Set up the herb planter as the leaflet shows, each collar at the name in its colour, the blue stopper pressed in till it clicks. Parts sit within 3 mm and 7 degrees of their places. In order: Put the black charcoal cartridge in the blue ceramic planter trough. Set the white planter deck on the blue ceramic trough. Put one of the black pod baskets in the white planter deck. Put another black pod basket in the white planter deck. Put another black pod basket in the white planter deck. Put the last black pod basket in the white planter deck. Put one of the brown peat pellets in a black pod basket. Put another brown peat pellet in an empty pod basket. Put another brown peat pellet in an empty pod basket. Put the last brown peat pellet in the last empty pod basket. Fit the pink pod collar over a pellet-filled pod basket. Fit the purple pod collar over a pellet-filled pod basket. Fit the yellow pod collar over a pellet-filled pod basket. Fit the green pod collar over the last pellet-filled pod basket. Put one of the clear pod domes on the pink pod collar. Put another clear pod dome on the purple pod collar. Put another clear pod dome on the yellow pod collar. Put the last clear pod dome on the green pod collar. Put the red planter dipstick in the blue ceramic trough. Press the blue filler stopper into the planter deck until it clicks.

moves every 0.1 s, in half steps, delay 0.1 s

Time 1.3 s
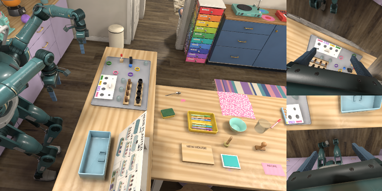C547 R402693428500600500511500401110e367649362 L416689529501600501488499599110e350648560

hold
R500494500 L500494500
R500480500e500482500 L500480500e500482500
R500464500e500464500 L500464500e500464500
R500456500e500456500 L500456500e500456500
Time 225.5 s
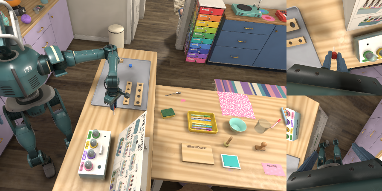C547 R352682361499600500416500446110e278637363 L472732434499600500447500415017e464685505

L477494400497522500500
L477498403499522501500
L481502414500520500500e506496416
L486506430499516499500
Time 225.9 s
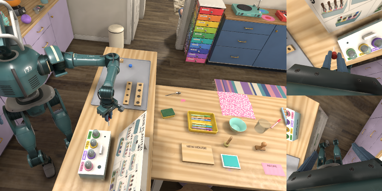C547 R352682361499600500416500446110e278637363 L467731415499600500435499424017e467685489

L489506449499512499500
L493506466500508500500
L495502482
hold
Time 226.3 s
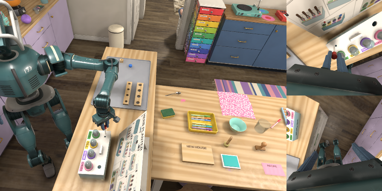C547 R352682361499600500416500446110e278637363 L465732402499600500428500431017e467685477

L500500500
hold
hold
hold
hold
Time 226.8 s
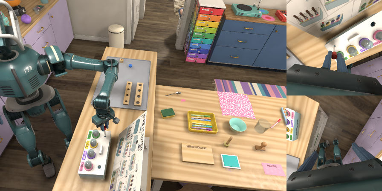C547 R352682361499600500416500446110e278637363 L465733402499600500428500431017e467685476

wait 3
L500500503
hold
L500500500
hold
L500502500
L499508499
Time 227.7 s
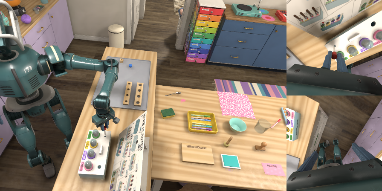C547 R352682361500600500416500446110e278637363 L465733402499600500428500431017e467685477

L496514496
L497516497
L499512499
L501512499
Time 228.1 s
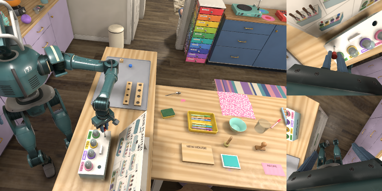C547 R352682361500600500416500446110e278637363 L464736402499600500428500431017e466686476

L501512499
L500508500
hold
hold
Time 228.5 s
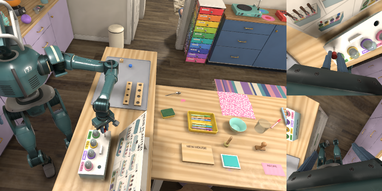C547 R352682361499600500416500446110e278637363 L464737401499600500428500431017e466687476

L500522500
L500542500
L500548500
L500542500
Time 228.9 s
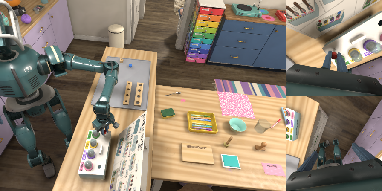C547 R352682361499600500416500446110e278637363 L464745401499600500428500431017e466689476

L500532500
L500524500
L500518500
L500516500
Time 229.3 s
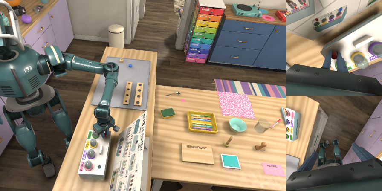C547 R352682361500600500416500446110e278637363 L464750401499600500428500431017e466691476

L500510500
hold
hold
L500502500499500501514
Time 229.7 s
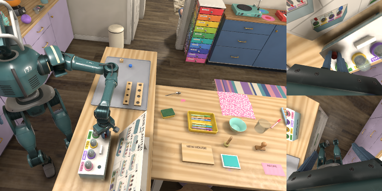C547 R352682361500600500416500446110e278637363 L464752401500600500428500431017e466692476

hold
hold
hold
L500488500
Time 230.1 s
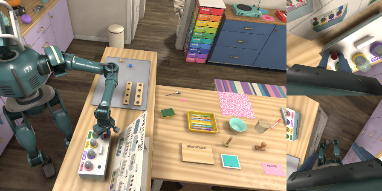C547 R352682361500600500416500446110e278637363 L464752401499600500428499431031e466692477

L501466501
L502456515501496499500
L506466538501490499500
L511482565499482499500
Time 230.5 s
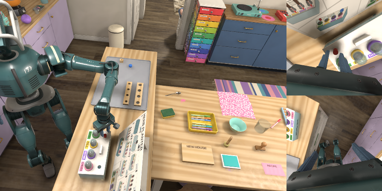C547 R352682361500600500416500446110e278637363 L465744405500600500430500428031e467689480

L515496590499476499500
L516504604500472500500
L516508607500470500500
L516512607500470500500
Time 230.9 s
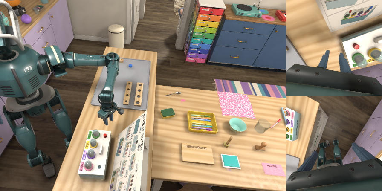C547 R352682361500600500416500446110e278637363 L468745427501600498446499416031e465688503

L516512610501470499500
L516512610500470497500
L517512608500470497500
L517510608500470500500
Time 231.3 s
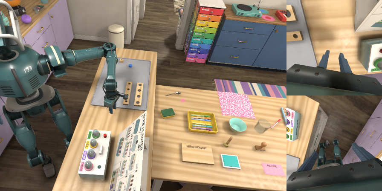C547 R352682361500600500416500446110e278637363 L471747448503600498464499407031e459686520

L517510608500472500500e441486585
L516512607501472499500
L516512607501470499500
L516512610501470499500
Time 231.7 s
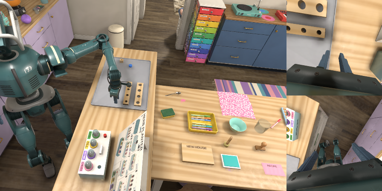C547 R352682361500600500416500446110e278637363 L475749472504600499486499401031e445682539

L517510608500470497500
L517510608500470497500e433488547
L517510608501470499500e438492538
L517512608501470499500e442490531
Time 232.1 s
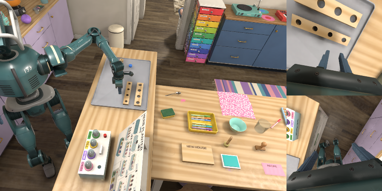C547 R352682361500600500416500446110e278637363 L479752499505600500512499401031e427678553

L517512608501470499500e446492526
L519510610501470499500e454494520
L517510608501470499500e461496516
L516512610501470499500e467500513
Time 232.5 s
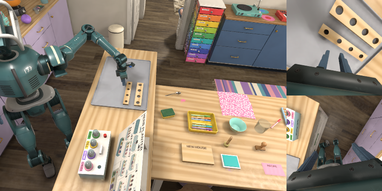C547 R352682361500600500416500446110e278637363 L482754520506600501532499405031e419676556

L517510608503470497500e471506511
L517510608503470497500
L517510608501470499500
L516512610501470499500
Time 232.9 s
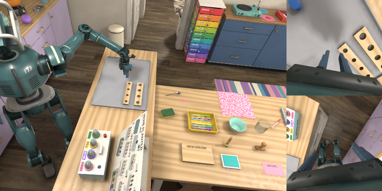C547 R352682361500600500416500446110e278637363 L485757544507600504553500415031e413677559

L517512611503470497500
L517510611503472497500e510520498
L517510608501472499500e515526495
L516510601501472499500e525528493
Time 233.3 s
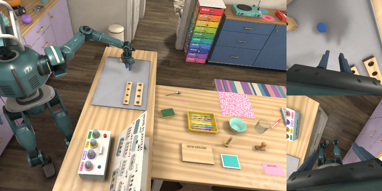C547 R352682361500600500416500446110e278637363 L489759569507600506570500429031e414680559

L514510589501476499500
L510508569501480499500
L509504549503486500500
L505502529503492500500
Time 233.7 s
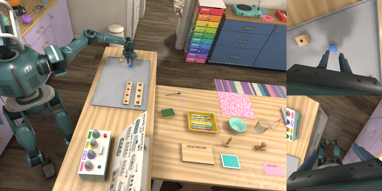C547 R352682361500600500416500446110e278637363 L491761587506600507582499442031e420686557

L502502513
hold
hold
hold
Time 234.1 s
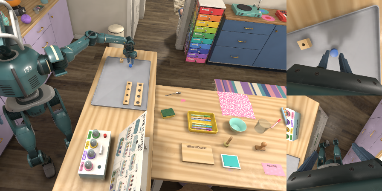C547 R352682361500600500416500446110e278637363 L491762589506599509583500444031e422687555

hold
L500516497500500500512
L500530494
L501532496
L501526499
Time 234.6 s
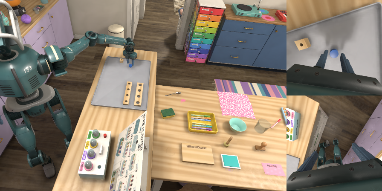C547 R352682361499600500416500446110e278637363 L491766589506599509583500444043e423689555

L500514500
hold
L500500500
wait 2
L500500500501500499477
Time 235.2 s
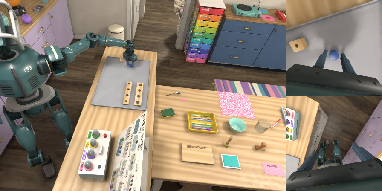C547 R352682361500600500416500446110e278637363 L492768589506599509583500444043e423690555

hold
hold
L500500500
hold
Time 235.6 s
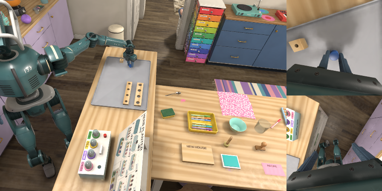C547 R352682361499600500416500446110e278637363 L492768589507599509583500444028e423690555

hold
L500492494
L498476485499502501500
L494472462499508501500
L490478434500512500500e465472517
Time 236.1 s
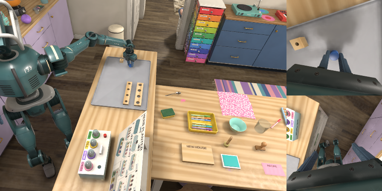C547 R352682361499600500416500446110e278637363 L491766587506599509582500443028e422688555

L489484411500516500500e467472513
L487486399500520500500e472472510
L486486394499520501500e482474505
L486486394499520501500e490478502
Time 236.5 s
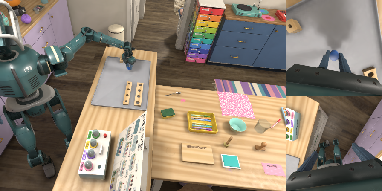C547 R352681361499600500416500446110e278637363 L489762569508599509575500434028e415681558

L486486394499520501500e497484500
L487486396499520501500e501486499
L487488396499520501500e510488495
L487486393500520500500e513492495
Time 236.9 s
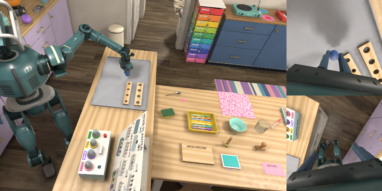C547 R352682361499600500416500446110e278637363 L486758543509599507563500422028e414676558

L486486394500520500500e521496492
L487486396499520501500e529498489
L487486396499520501500e535500486
L487486396500520500500e542502481
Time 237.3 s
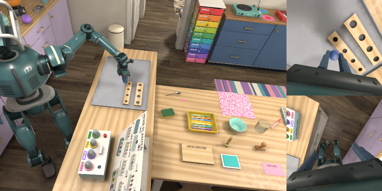C547 R352682361499600500416500446110e278637363 L483755520509599505550500413028e420676556

L486486394500520500500e549508477
L486486394499520501500e553512472
L486486394499520501500
L487486396500520500500
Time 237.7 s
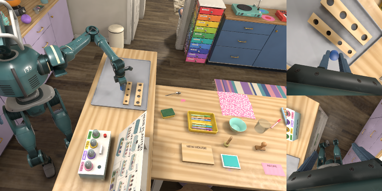C547 R352682361499600500416500446110e278637363 L480752496510599504536500407028e431678550

L487486396500520500500
L487486396500520500500
L487486396500520500500
L487486396499520501500
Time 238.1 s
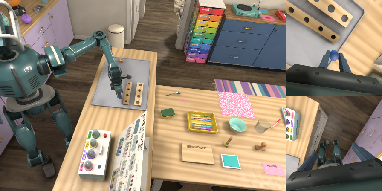C547 R352682361500600500416500446110e278637363 L478749476511599503524500403028e442680542

L487486396499520501500
L486486394500520500500
L486486394499520499500
L487486396499520499500
